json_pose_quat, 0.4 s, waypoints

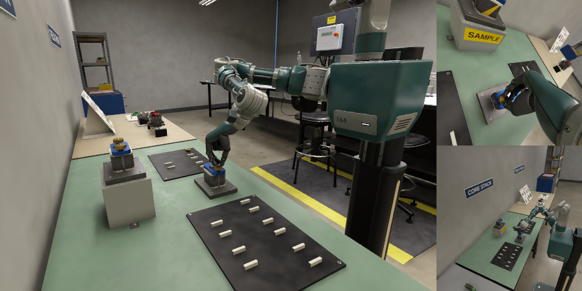R 449 -193 100, -2 0 -100, 60 -80 -1, 5, tips 15 36 124, 23 58 125, 5 54 124, -10 40 66, -21 40 59. Base. Camera 781 460 390, -43 -85 -31, -89 46 -3
{"arm": {"position": [0.449, -0.193, 0.100], "rotation": [0.001, -0.949, -0.317, 0.008], "gripper": 0.005, "thumb": [0.015, 0.036, 0.124], "index": [0.023, 0.058, 0.125], "middle": [0.005, 0.054, 0.124], "ring": [-0.010, 0.040, 0.066], "little": [-0.021, 0.040, 0.059]}, "base": [0.000, 0.000, 0.000]}

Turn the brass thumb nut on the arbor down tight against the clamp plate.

{"arm": {"position": [0.450, -0.191, 0.101], "rotation": [0.001, -0.944, -0.330, 0.002], "gripper": 0.006, "middle": [0.006, 0.057, 0.125], "little": [-0.022, 0.040, 0.059]}}
